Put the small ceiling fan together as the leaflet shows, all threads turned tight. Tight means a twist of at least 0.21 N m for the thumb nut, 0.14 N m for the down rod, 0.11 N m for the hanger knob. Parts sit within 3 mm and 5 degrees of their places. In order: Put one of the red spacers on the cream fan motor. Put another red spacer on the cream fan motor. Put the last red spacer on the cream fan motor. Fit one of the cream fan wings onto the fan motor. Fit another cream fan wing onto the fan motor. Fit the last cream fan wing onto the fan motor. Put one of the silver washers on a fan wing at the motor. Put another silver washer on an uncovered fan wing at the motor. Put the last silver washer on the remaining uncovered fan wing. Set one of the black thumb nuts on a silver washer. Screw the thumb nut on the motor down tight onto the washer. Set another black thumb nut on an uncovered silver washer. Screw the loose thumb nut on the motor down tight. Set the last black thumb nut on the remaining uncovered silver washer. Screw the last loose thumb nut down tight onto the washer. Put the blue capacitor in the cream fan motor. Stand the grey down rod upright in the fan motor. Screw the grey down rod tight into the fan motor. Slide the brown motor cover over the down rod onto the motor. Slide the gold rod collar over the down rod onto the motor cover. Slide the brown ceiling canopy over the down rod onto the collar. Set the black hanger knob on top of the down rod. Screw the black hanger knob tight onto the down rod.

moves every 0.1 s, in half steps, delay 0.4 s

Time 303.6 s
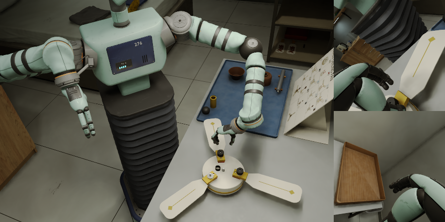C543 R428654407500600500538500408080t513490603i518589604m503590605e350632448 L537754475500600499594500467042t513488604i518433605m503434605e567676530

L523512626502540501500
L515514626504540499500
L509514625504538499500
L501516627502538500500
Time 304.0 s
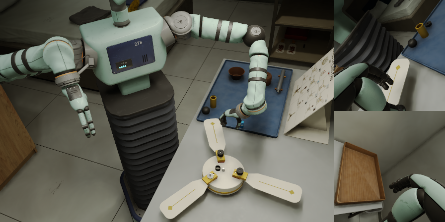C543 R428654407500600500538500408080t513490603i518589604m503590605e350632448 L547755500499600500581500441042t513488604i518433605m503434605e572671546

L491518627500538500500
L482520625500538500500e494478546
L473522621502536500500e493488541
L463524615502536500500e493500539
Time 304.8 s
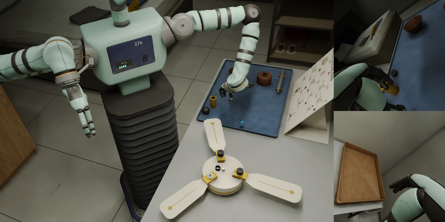C543 R428654407500600500538500408080t513490603i518589604m503590605e351632448 L545764555500600501535501406042t513488604i518433605m503434605e571664571

L474524531500516500500
L485518516500512500500
L494508508
hold
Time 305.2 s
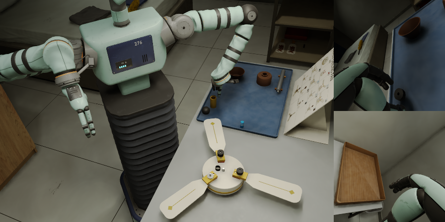C543 R428654407500600500538500408080t513490603i518589604m503590605e351632448 L536771573500600500514500401042t513488604i518433605m503434605e569670575

hold
L500510502
L502524501
L502526501
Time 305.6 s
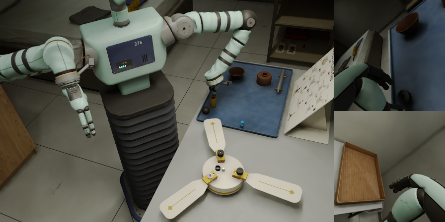C543 R428654407500600500538500408080t513490603i518589604m503590605e351632448 L533774576500600500507500400042t513488604i518433605m503434605e569673575

L500524500t500497500i500503500m500502500
L498518500t500495500i500505500m500504500
L499512502t500495500i500505500
Lt500496500i500505500m500504500
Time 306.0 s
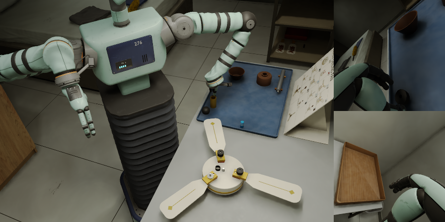C543 R428654407500600500538500408080t513490603i518589604m503590605e351632448 L534778576500600500507500400042t513488604i518433605m503434605e569677575

Lt500496500i500505500m500504500
Lt500496500i500505500m500504500
Lt500496500i500505500m500504500
Lt500496500i500505500m500504500
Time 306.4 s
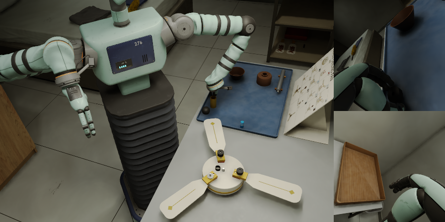C543 R428654407500600500538500408080t513490603i518589604m503590605e351632448 L534782576500600500507500400034t513484604i518438605m503437605e568680574

Lt500496500i500505500m500504501
Lt500501500i500500499m500504501
Li500499499m500504500
L500494500m500506500
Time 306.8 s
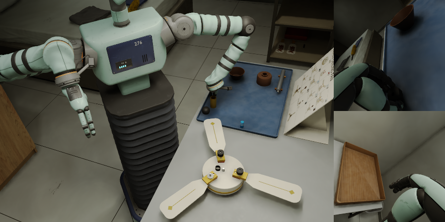C543 R428654407500600500538500408080t513490603i518589604m503590605e351632448 L534782576500600500507500400025t513480604i518443605m503442605e568680574

L500488500t500493499i500504500m500501499
L499482502t501484496i499509498m501502498
L497476503t502477493i499514496m501504497
L498472500t501482495i499511497
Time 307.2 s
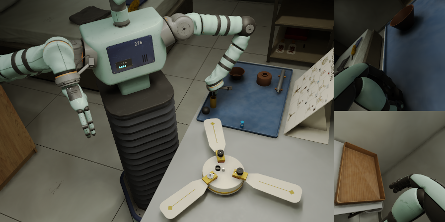C543 R428654407500600500538500408080t513490603i518589604m503590605e351632448 L534782576500600500507500400024t513482605i518444605m503446606e568680574

L498472500t501487496i500509497
L499474502t501487497
L498480500
L500488500
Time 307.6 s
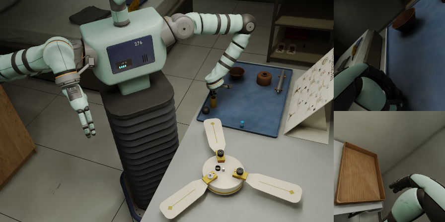C543 R428654407500600500538500408080t513490603i518589604m503590605e351632448 L534778576500600500507500400020t513478604i518445605m504446605e569676575

hold
L499496502
hold
L500494500500498500500
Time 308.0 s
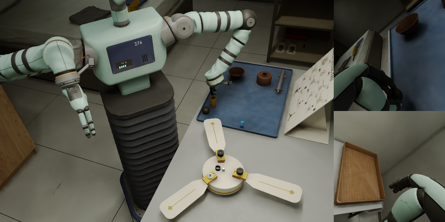C543 R428654407500600500538500408080t513490603i518589604m503590605e351632448 L534774576500600500507500400020t513479604i518446605m504446605e569672575

L504480493500488500500
L514466482500476500500
L527458465500464498500
L536454444501458498500t502484495i499510497
